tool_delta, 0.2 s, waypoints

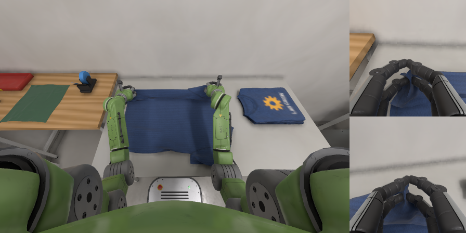R 232 548 563, 11 47 88, 99 1 -13, 0, tips 19 -1 147, 18 8 148, -18 2 146, -18 -14 145. L -292 593 575, -1 47 88, 100 -1 2, 0, tips 18 2 147, 18 -7 148, -18 -3 145, -18 13 146. Base. Head 0 58. Camera 677, 0 85 53, 100 0 0

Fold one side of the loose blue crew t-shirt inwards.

R500500496500500500501t500531477i500455464m500459466r500542472 L501500497t500468476i500545464m500540468r500457470 B500500500 E500500
